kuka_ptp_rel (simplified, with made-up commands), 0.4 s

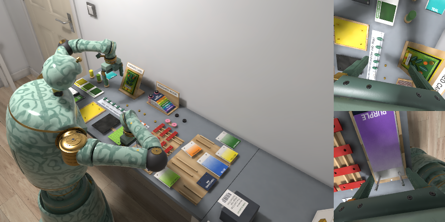R joints 100 40 -98 133 -132 103 -49, 376 -136 21, 0 -1 -100, -94 -35 0, 87. L joints 114 65 -85 118 143 -125 28, 456 303 159, 0 1 -100, 94 34 1, 110. Torso joints 209. Base. Camera 85 -1009 1096, 36 65 -67, 87 -49 0

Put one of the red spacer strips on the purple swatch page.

R: PTP_REL {A1 6.02, A2 -0.30, A3 4.89, A4 0.25, A5 7.33, A6 4.40, A7 -2.27}
R: GRIP(87.6)
L: PTP_REL {A1 -0.06, A2 0.00, A3 0.01, A4 -0.06, A5 -0.05, A6 0.03, A7 -0.08}
